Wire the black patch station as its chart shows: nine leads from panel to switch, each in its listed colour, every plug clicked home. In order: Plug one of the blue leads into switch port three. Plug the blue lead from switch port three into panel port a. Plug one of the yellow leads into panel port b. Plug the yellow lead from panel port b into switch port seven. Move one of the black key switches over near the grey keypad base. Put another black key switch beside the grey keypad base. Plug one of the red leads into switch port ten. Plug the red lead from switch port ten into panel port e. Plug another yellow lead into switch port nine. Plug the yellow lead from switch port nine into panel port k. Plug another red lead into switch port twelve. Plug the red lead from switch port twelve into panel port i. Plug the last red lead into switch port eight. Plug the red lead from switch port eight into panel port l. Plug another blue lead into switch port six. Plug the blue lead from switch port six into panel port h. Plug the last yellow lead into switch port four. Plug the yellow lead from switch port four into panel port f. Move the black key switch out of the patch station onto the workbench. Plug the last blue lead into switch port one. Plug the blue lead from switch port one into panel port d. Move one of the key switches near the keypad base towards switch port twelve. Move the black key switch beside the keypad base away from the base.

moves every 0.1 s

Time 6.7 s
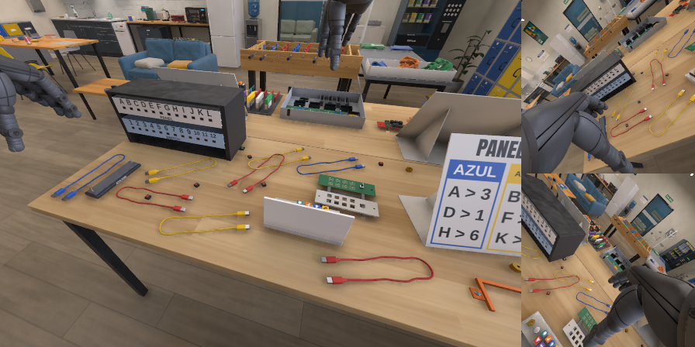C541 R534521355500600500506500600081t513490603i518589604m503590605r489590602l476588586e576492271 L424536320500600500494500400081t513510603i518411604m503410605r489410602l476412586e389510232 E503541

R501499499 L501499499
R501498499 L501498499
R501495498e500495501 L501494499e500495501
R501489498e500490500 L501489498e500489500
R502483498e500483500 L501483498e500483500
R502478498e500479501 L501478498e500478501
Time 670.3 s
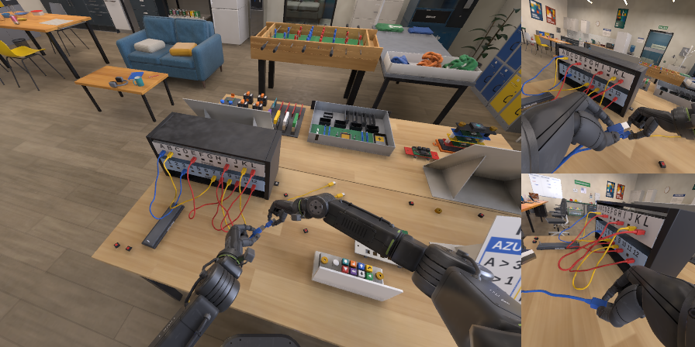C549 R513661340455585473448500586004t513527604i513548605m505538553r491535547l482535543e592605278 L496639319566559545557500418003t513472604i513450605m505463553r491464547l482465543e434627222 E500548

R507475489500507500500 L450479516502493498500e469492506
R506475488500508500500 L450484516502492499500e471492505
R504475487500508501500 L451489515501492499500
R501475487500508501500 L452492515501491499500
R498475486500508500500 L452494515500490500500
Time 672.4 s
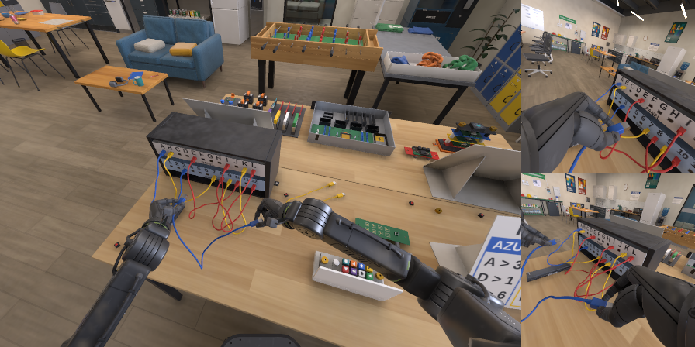C549 R501635325448585489480500598004t513527604i513548605m505538553r491535547l482535543e594610269 L441632338541557571586500450003t514472604i513450605m505463553r491464547l482465543e415620226 E500548

hold
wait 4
B499501493
B496504478
B492508460
B489510446
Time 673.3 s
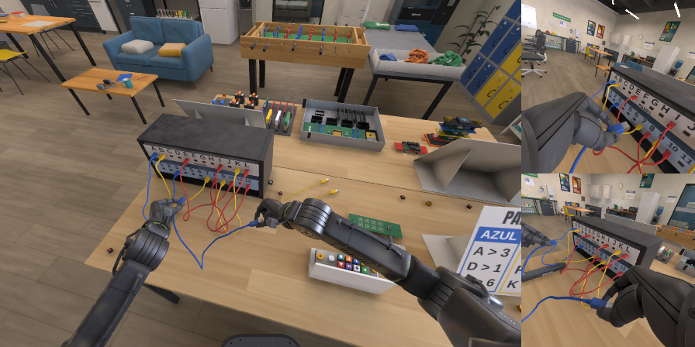C549 R501635325448585489480500598004t513527604i513548605m505538553r491535547l482535543e593610268 L441632338541557571586500450003t514472604i513450605m505463553r491464547l482465543e415620225 E500548

B487511438
B487512436
B488511440
B491509451
B494506466
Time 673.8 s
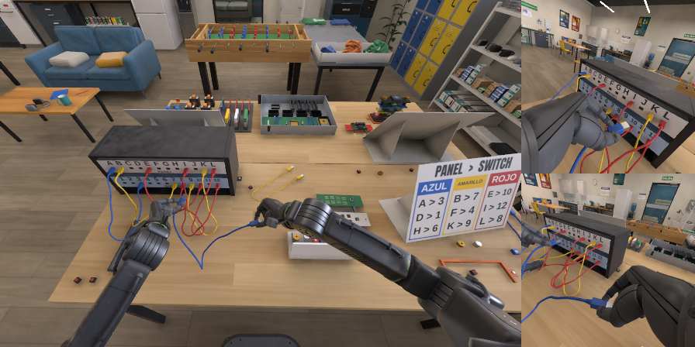C548 R501635325448585489480500598004t513527604i513548605m505538553r491535547l482535543e594610270 L441632338541557571586500450003t514472604i513450605m505463553r491464547l482465543e415621227 E500548

B497503483
hold
hold
hold
hold
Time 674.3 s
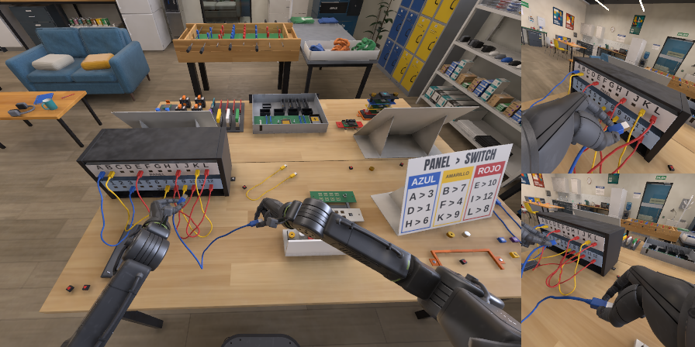C549 R501635325448585489480500598004t513527604i513548605m505538553r491535547l482535543e593610269 L441632338541557571586500450003t514472604i513450605m505463553r491464547l482465543e415620226 E500548

hold
R491498501500501500500 L484500502499495501500t500489497i502513495
R483498503500502500500 L469500506497490502500
R476497505500503500500 L459502510495487502500e497500512
R474497505500503500500t503516495r500501499 L458503511495486502500e496500515
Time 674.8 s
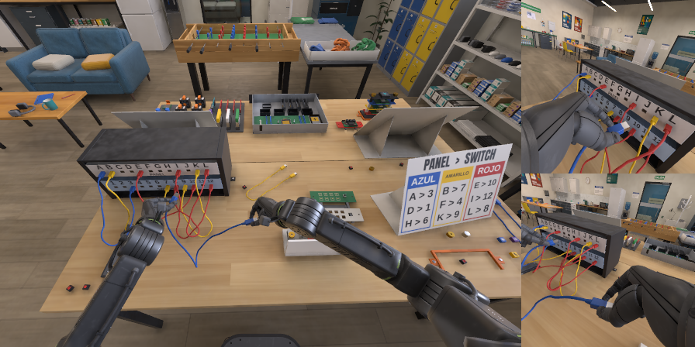C549 R496635326448585490482500598004t513527604i513548605m505538553r491535547l482535543e589612271 L432632340534560572591500458003t513472605i513451605m505463553r491464547l482465543e415620228 E500548

R474496505501503500500 L460504511495487502500t501487496i502512496
R475497504501503500500 L464505511495487502500
R475497504501504500500 L469506511495488502500
R475497504500504500500 L473507513495489502500
R475497505 L478508514495490502500
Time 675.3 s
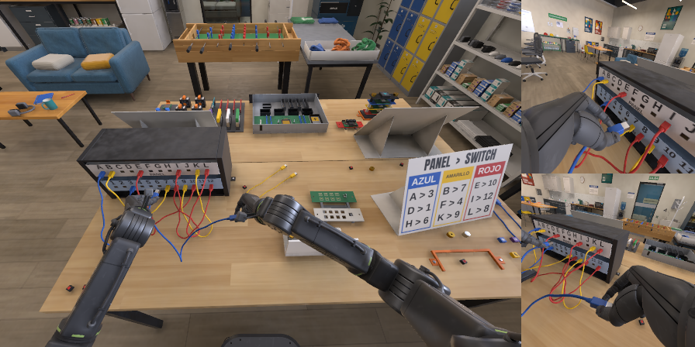C549 R485634329448585493487500599003t514527604i513548605m505538553r492536547l482535543e577615275 L416635346519566572597499475003t513472605i513451605m505463553r491464547l482465543e415621235 E500548

R475497505500503500500 L481510515495491502500
R475497505500503500500 L484514515496491501500e506501523
R475496504501504500500 L486519515496492501500
R475496504501503501500 L488523515496492501500
R476497504500503501500 L489527515495493501500
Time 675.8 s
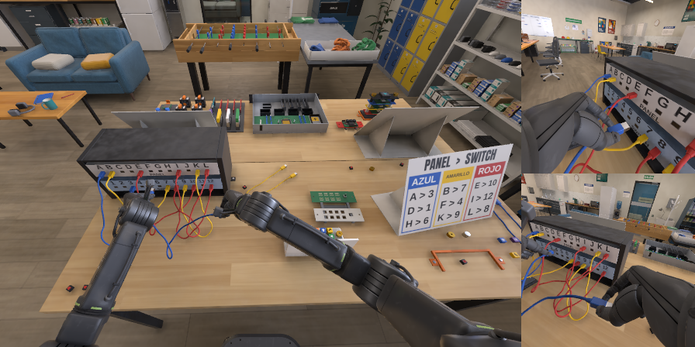C549 R473633331448585496491500600003t514527604i513548605m505538553r492536547l482535543e565616277 L408643353508571569599500488003t513472605i513451605m505463553r491464547l482465543e418622245 E500548

R476497505500503500500e475497508 L492530515496494501500
R477497504500503500500e476496508 L494530515496495500500
R484497503 L497521510
hold
Rt501515494 Lt500486496
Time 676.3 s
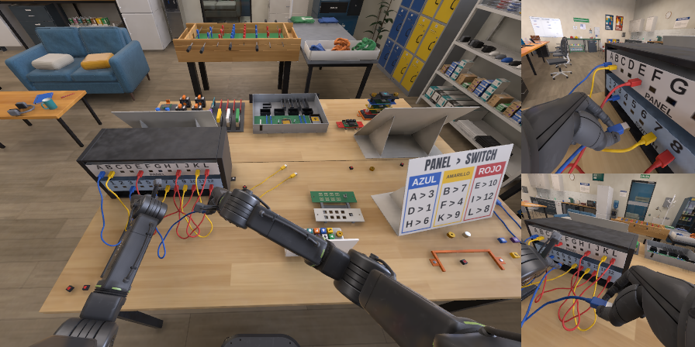C549 R465632333447585497495500600003t514527604i513548605m505538553r492536547l482535543e556615280 L405654358504575566600499495003t513472605i513451605m505463553r491464547l482465543e423622252 E500548

hold
L501499498
hold
hold
hold
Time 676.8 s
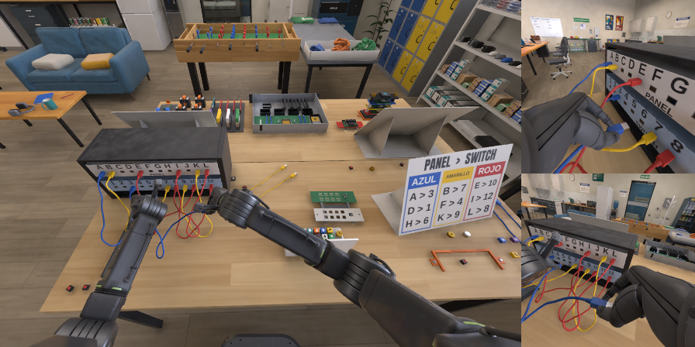C549 R465632333447585497495500600003t514527604i513548605m505538553r492536547l482535543e556615280 L405654358504575566600499495003t513472605i513450605m505463553r491464547l482465543e422622252 E500548

R502500499
R503500499 L502498499
hold
hold
R501499499 L501499499
Rt500515495
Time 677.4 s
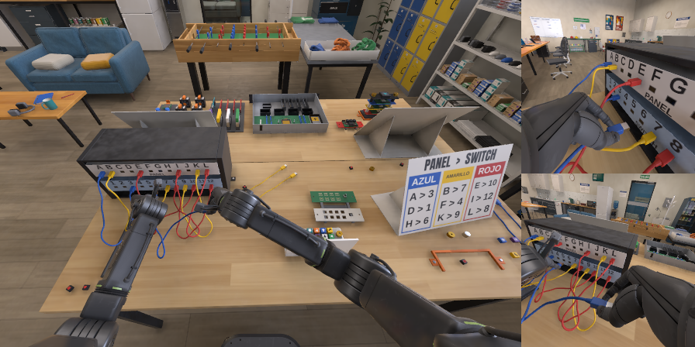C549 R465632334447585497495500600003t514527604i513548605m505538553r492536547l482535543e556615280 L405654358504575566600500495003t513472605i513450605m505463553r491464547l482465543e422622252 E500548

R505497498500501500500 L499502503
R512495496500502500500 L497508510
R520492494500503500500e516500499 L494514517501499501500
R525491493500503500500e524496503 L492518522502499501500
R525491494500503500500e525494505 L492517523503499500500
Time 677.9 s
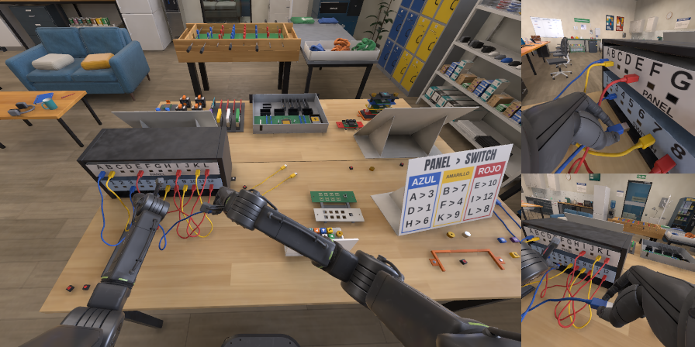C549 R471630332447585499498500600003t512527604i513548605m505538553r492536547l482535543e561615280 L403658364503574567600500496003t513472605i513450605m505463553r491464547l482465543e424621258 E500548

R521492494e521495503 L493515520
R515494495500502500500 L495510513
hold
hold
hold
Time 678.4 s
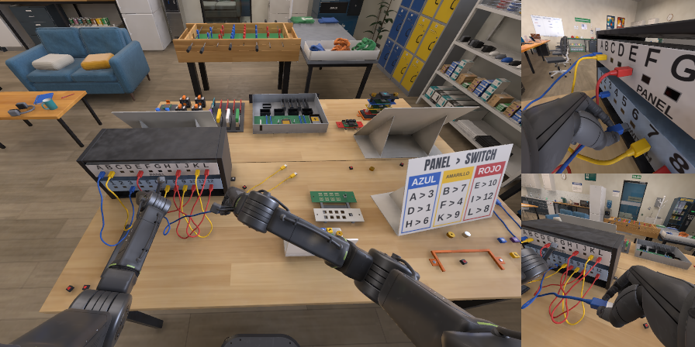C549 R476628331447585500500500600003t513527604i513548605m505538553r492536547l482535543e567614280 L401663369503573568600500496003t513472605i513450605m505463553r491464547l482465543e426620264 E500548

hold
L501500500
hold
hold
L501499501500499500500
L502499504500498500500
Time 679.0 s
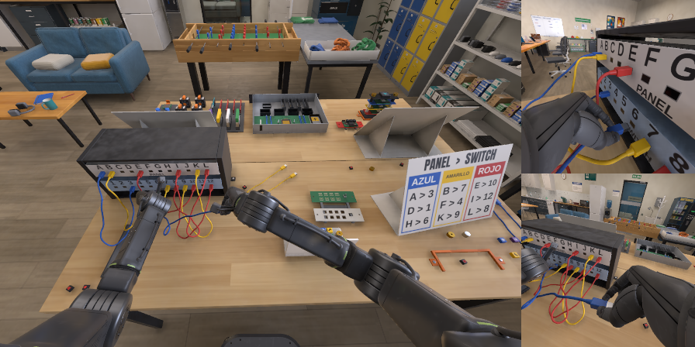C549 R476628331447585500500500600003t513527604i513548605m505538553r492536547l482535543e567614280 L401663370503573568600500496003t513472605i513450605m505463553r491464547l482465543e426620264 E500548

L502499506
L501500506
L500500504
L500499503
L500499503
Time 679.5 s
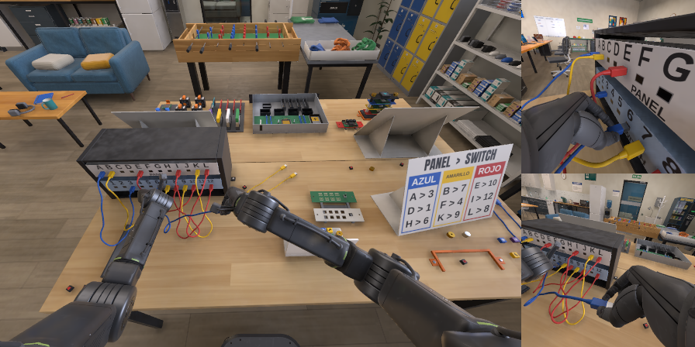C549 R476628331447585500500500600003t513527604i513548605m505538553r492536547l482535543e567614280 L401663372501573568600500498003t513472605i513450605m505463553r491464547l482465543e427619267 E500548

L501499503
L501499503
L501499503
L501499503
hold
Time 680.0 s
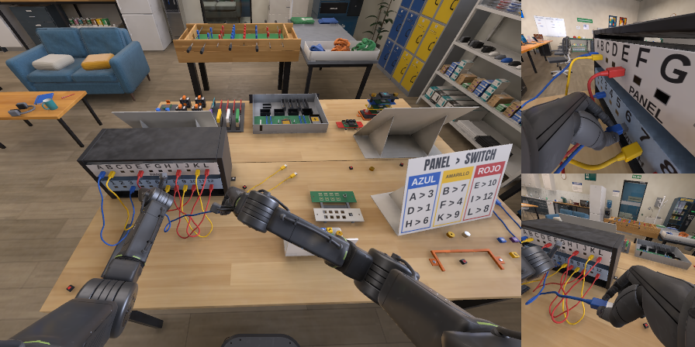C549 R476628331447585500500500600003t513527604i513548605m505538553r492536547l482535543e567614280 L401663373501573568600500498003t512472605i513450605m505463553r491464547l482465543e428618269 E500548

Rt503515495
hold
hold
hold
L502500502t503483494i503516494
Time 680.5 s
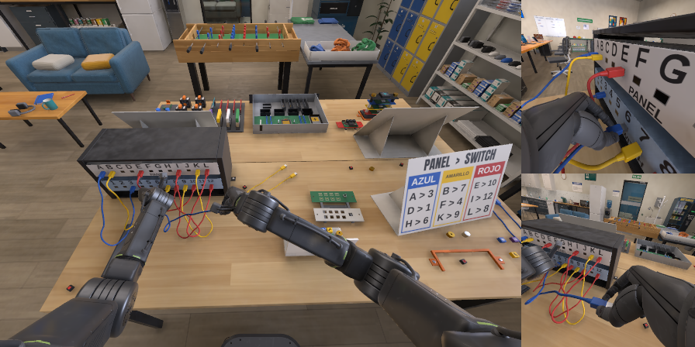C549 R476628331447585500500500600004t514527604i513548605m505538553r492536547l482535543e567614280 L401663374501573568600500498003t512472605i513450605m505463553r491464547l482465543e428618269 E500548

L502500503501500500500t503476490i504523490
L502500504t504474488i505525488
L502500504t504474488
L502500505
L502500504500500500500
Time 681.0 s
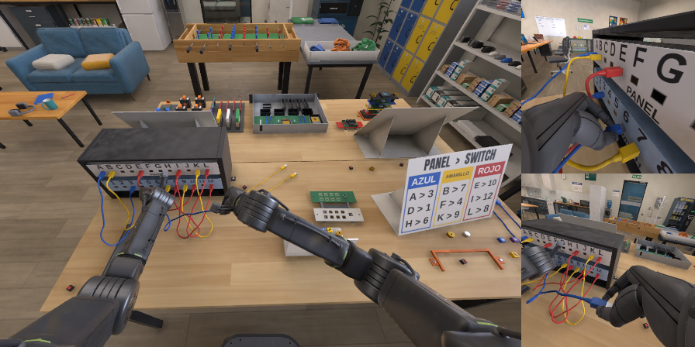C549 R476628331447585500500500600004t514527604i513548605m505538553r492536547l482535543e567614280 L401663375501573568600500498001t511470604i513450606m505463553r491464547l482465543e428618270 E500548

Rt500515495
L503500504
hold
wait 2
Lt504478491i504523490
L502499503t503483494i503518493
